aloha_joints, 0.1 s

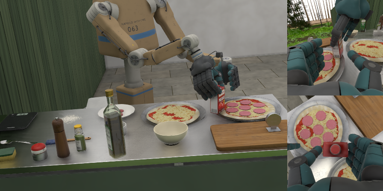R joints 44 -4 72 -1 -83 95, 727 -76 129, 49 9 -87, 17 -99 0, 80, tips 0 -56 180, 43 50 183, 14 50 183, -14 50 183, -43 50 183. L joints 24 10 62 99 -57 -10, 667 58 120, 51 -86 -7, -86 -50 -13, 77, tips 0 54 180, 43 -49 184, 14 -49 184, -14 -49 184, -43 -49 184. Torso joints 669. Camera 1755 -1454 741, -71 62 -34, 68 73 -10
[0.425, 0.177, 1.086, 1.722, -0.995, -0.174, 0.49, 0.000, 0.054, 0.180, 0.043, -0.049, 0.184, 0.014, -0.049, 0.184, -0.014, -0.049, 0.184, -0.043, -0.049, 0.184, 0.767, -0.072, 1.252, -0.020, -1.446, 1.661, 0.51, 0.000, -0.056, 0.180, 0.043, 0.050, 0.183, 0.014, 0.050, 0.183, -0.014, 0.050, 0.183, -0.043, 0.050, 0.183, 0.669]

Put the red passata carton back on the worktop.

[0.425, 0.177, 1.086, 1.722, -0.996, -0.175, 0.49, 0.000, 0.054, 0.180, 0.043, -0.050, 0.184, 0.014, -0.050, 0.184, -0.014, -0.049, 0.184, -0.043, -0.049, 0.184, 0.765, -0.072, 1.246, -0.020, -1.434, 1.661, 0.45, 0.000, -0.051, 0.180, 0.043, 0.045, 0.183, 0.014, 0.045, 0.183, -0.014, 0.045, 0.183, -0.043, 0.045, 0.183, 0.669]
